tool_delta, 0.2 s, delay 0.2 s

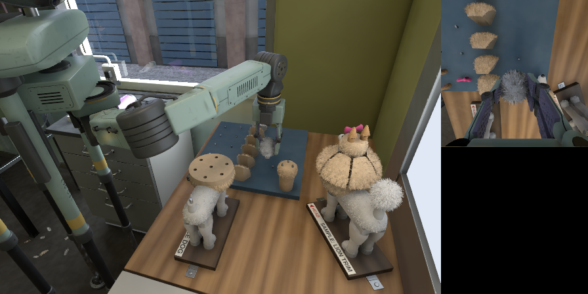R 113 495 701, 1 100 0, 95 -1 -31, 43. Base. Camera 631, -4 57 82, 100 7 0

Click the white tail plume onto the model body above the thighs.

R429475442501500500496 B500500500
